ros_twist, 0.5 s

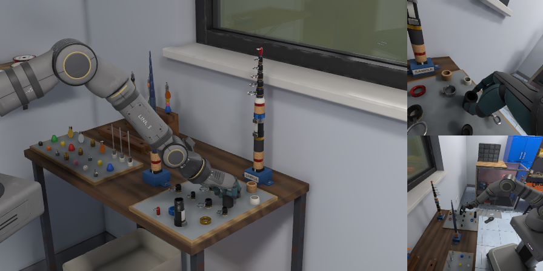R 519 -385 44, 49 8 -87, 17 -99 0, 12, tips 13 23 104, 14 58 105, 6 37 57. Base. Camera -677 -905 748, 83 41 -38, 43 -90 -2

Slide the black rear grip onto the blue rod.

twist: {linear: {x: 0.006, y: 0.011, z: 0.069}, angular: {x: 0.00, y: 0.00, z: 0.03}}
gripper: {position: 0.000}
thumb: {thumb_x: 0.000, thumb_y: 0.000, thumb_z: 0.000}
index: {index_x: 0.000, index_y: 0.000, index_z: 0.000}
middle: {middle_x: 0.000, middle_y: 0.000, middle_z: -0.003}
cmd_vel: {linear: {x: 0.000, y: 0.000}, angular: {z: 0.000}}
